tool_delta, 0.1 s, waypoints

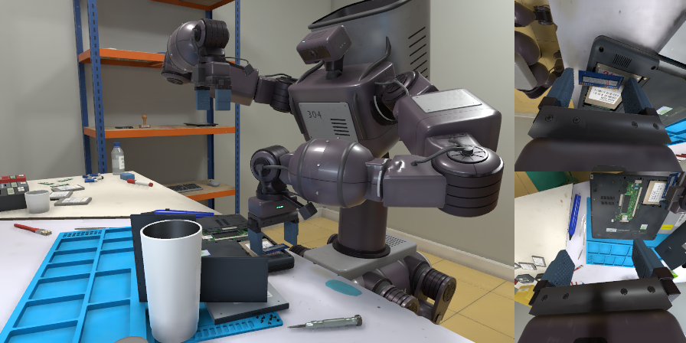R -115 -1 945, 0 100 0, 58 0 -81, 94. L 39 289 747, 5 100 4, -86 6 -50, 77. Camera 334, 0 18 98, 100 -1 0

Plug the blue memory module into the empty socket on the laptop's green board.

R500500500 L500500506500500500500
